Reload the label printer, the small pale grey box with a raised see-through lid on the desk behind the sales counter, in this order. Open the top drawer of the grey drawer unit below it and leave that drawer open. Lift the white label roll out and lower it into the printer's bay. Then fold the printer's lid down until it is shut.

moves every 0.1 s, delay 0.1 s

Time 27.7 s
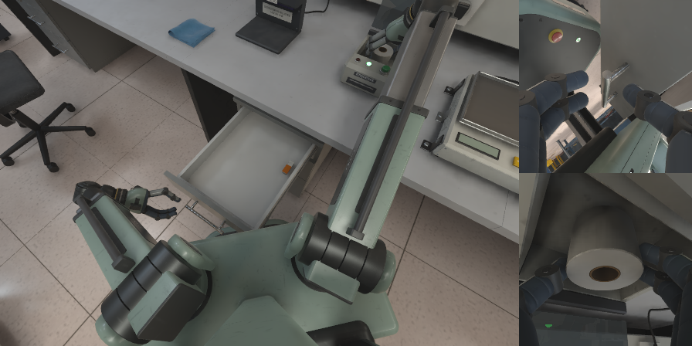C563 R600616421499590544400500499060t500460645i512537646m488537647e590569373 L426684312584554503542432560032t500525645i512476646m488476647e393641296

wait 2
Rt500513499i500490499m500490498
Rt500504500i500497500m500497500
Rt500499500i500501500m500501500
Rt500497500i500504500m500504500
Rt500496500i500504500m500504500
hold
Rt500499500i500503500m500504500
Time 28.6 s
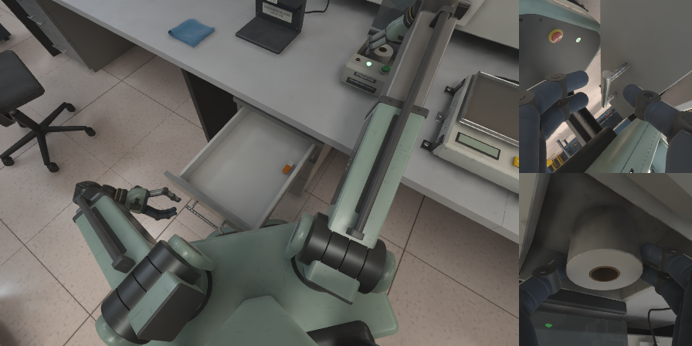C563 R600616421499590544400500499069t500455646i512541646m488541647e590569372 L426684311584554503542432560032t500525645i512476646m488476647e393641296

hold
R500497500
R500488498
R499476496
R496461497502498498500
R492452499504495496500
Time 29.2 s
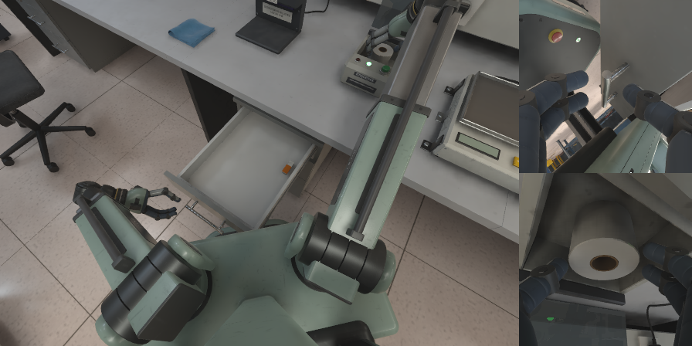C563 R600612420499590544400500499070t500455646i512543646m488543647e590566372 L426684311584554503542432560032t500525645i512476646m488476647e393641296

R486446505508491493500
R481445510511488490500
R478445514514487488500
R478447516514486487500
R481451518514486486500
